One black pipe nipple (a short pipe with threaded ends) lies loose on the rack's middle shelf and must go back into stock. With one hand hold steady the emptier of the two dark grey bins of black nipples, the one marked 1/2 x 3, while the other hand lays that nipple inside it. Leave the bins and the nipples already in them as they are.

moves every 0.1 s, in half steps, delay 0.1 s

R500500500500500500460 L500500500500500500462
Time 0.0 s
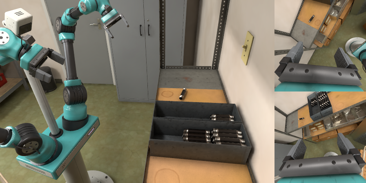C534 R419583417582556490474520406094 L472585524550573454414548482094

R508504498502500500460 L511508494507506497500
R520510498508502498460 L527518483517516493500
R538520497516504499460 L549530468534530485500
R555528498522506500464 L563540459549546478500
R571536497533508500500 L571546456557556477500
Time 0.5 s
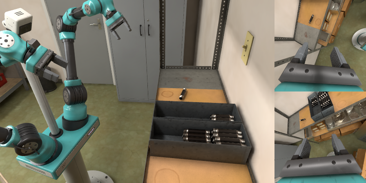C534 R427587416582556493472530409055 L482590517549578461419557513059

R583540496541510500500 L571546456561562478500
R585542496547512501500 L565542459561566480500
R589544495552512504500 L564542461562568484500
R587544496554514506500 L558540464561568488500
R585542496554514508500 L557536467559568491500
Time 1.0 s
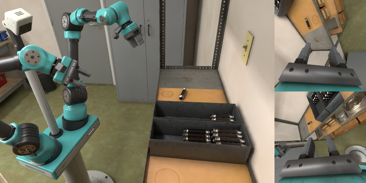C534 R448597415581558508463562430037 L498601507545587479453543577056

R587542496557516509500 L557536467560572495500
R587542498557516511500 L555536467557572499500
R583544498556514514500 L553536467553572502500
R585546498556514516500 L555536467556574506500
R585546498552514518500 L553536467555574510500
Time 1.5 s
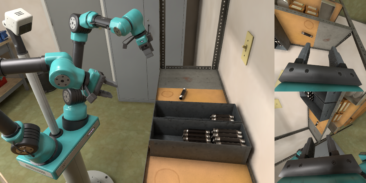C534 R471609414578557528449582476037 L513611498539592499517494598056

R585546498548512519500 L555538467554576514500
R582548501547510520500 L555538469550576517500
R582550501542510518500 L555540467548574519500
R576550502536508518500 L557540469547574524500
R565548502529506515500 L559544466548574527500
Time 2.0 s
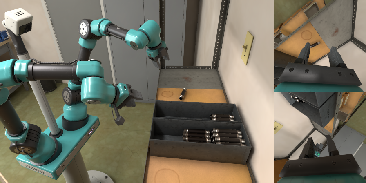C534 R496624414571554546433572520037 L529622488530593522582463544056

R548540505518504509500 L559546466544572530500
R532532506 L562552464543574534500
R515520503 L567558467540572537500
L571568466538568540500
L558566475528550529500
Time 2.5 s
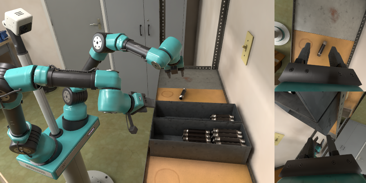C534 R504631415570553549431567527037 L547637479520589541595492471056

L537556489513526514500
L520536498505510505500
L508518498
R500500500 L502504500
hold
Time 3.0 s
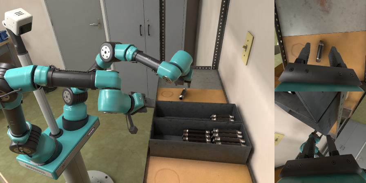C534 R504631415570553549431567526037 L552646477519587545591501460056

hold
L500502500500500500488
R506506497 L504516499500502500500
R511516494 L506532497
R515526495 L508546500500504500500
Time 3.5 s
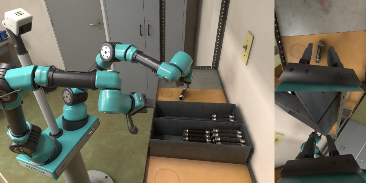C534 R504632414570553549431567526037 L553648477520587544591500459044

R516532499 L507550505
R513530504500498502500 L505540507
R507524505500498502473 L503528506500502500460
R502512502500500500500 L501514506500502500460
R502506500 L501506504500500500460
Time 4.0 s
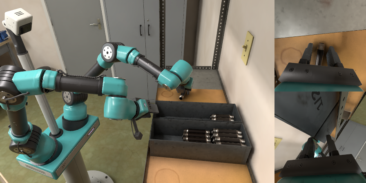C534 R507639415569553549430567526032 L554658478521587544590500457039

L500502500500498500465
hold
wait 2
R500502500500500500495
hold
hold
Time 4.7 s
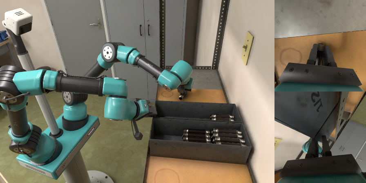C534 R507639415569553550430567526014 L554659478520587544590500457020

L498482500
L496460499498504500500
L495432493496516503500
L492412479495530505500
L491404453493542505500
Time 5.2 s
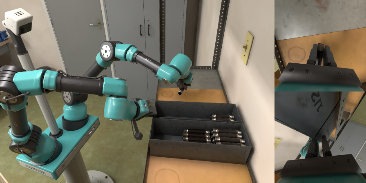C534 R507639415569553550430567526014 L553648477522588541587501450020

L494412426493552505500
L499440400495560505500
L502466384494566503500
L505486375496570499500
L507494376497568496500
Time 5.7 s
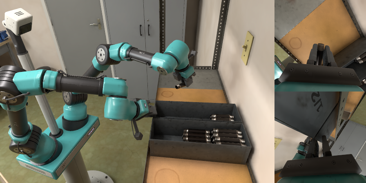C534 R507639415569553550430567526014 L552631453535591520548501412020

L508500372499566494500
L508502372498562492500
L508510380500554490500
L510518392500546490500
L512528422500532492500
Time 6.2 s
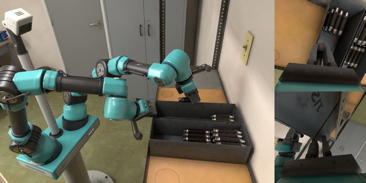C534 R507639415569553550430567526014 L554632420546589497494499400020

L510536457501516496500
L509526482500506498500
L505512493
hold
hold
L504520501
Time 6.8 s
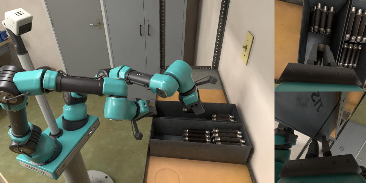C534 R507639415569553550430567526014 L556638411548587491482500402020

L510540500
L516556501
L518564499
L516560499
L512546498500502500500
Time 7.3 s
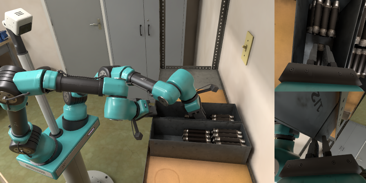C534 R507639415569553550430567526014 L559651411548587491482500402020

L508534498
L506524499
L504512499
hold
hold
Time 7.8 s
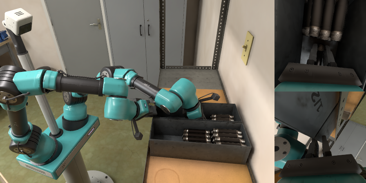C534 R507639415569553550430567526014 L561658410548587491481500402020

L500502500500500500515
hold
hold
hold
L498492500
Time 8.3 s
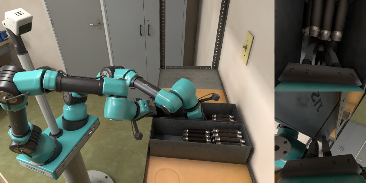C534 R507639415569553550430567526014 L561658410548587491481500402035

L494478501
L488458502
L482436503
R500502500500502498518 L476418505
L471406506
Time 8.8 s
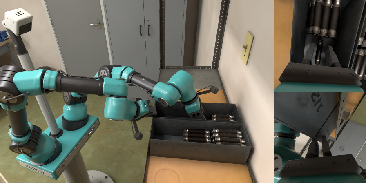C534 R507639415569553550430567526014 L558647411548587491481500402035

R496490499 L458406516
R488470492 L442416527
R472452481 L430422538
R454442462 L428434540
R435444447 L436444537
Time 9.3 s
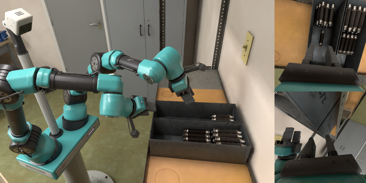C534 R503632412569553549431567526032 L544624417548587491481500402035

R425460439 L454464527
R428474445 L470480516
R447482457 L489492506
R466490472
hold
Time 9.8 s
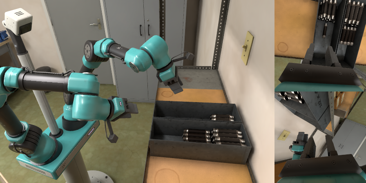C534 R486623398570553549431567526032 L535617423548587491481500402035

R498500498
L500500500
hold
hold
hold
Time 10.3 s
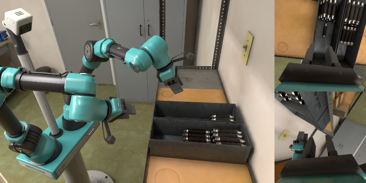C534 R485623397569553549431567526032 L535617423548587491481500402035

hold
hold
hold
hold
hold
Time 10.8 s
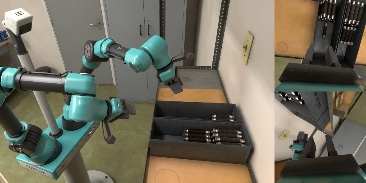C534 R485623397570553549431567526032 L535617423548587491481500402035

done
